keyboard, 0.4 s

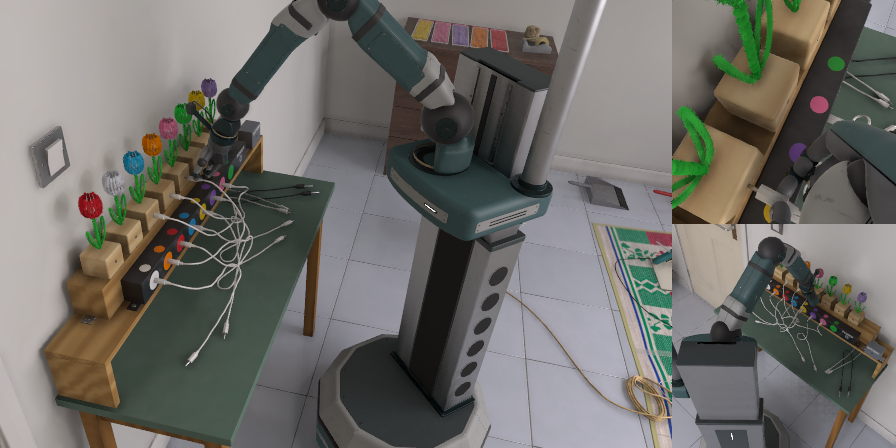R -295 794 1227, -51 70 -49, 18 65 74, 0, tips 17 35 107, 19 55 109, 6 45 63. Base. Camera 1040, 4 59 81, 100 -7 0

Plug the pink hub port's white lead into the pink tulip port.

> a14 r1 w2
